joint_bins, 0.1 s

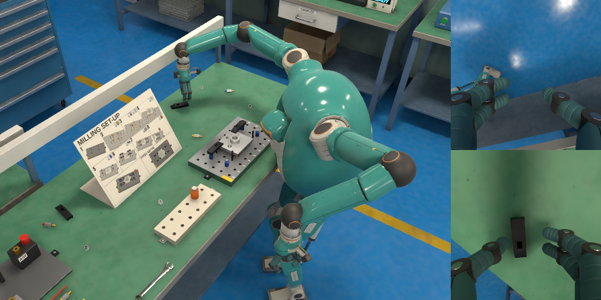R joints 71 79 -79 70 103 -73 -100, 482 -504 71, 0 5 -100, -25 97 5, 42, tips 0 -30 146, 12 29 146, -12 29 147. L joints 68 131 -91 125 -77 58 35, 198 526 121, 0 0 -100, 87 49 -1, 41, tips 0 30 145, 12 -29 147, -12 -29 146. Torso joints 488. Base. Camera 474 1316 1311, -8 -75 -66, -100 10 1

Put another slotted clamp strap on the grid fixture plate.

127 128 128 127 128 129 128 84 128 128 128 128 128 128 128 128 128 128 128 128 128 128 128 128 83 128 128 128 128 128 128 128 128 128 128 128 128 128
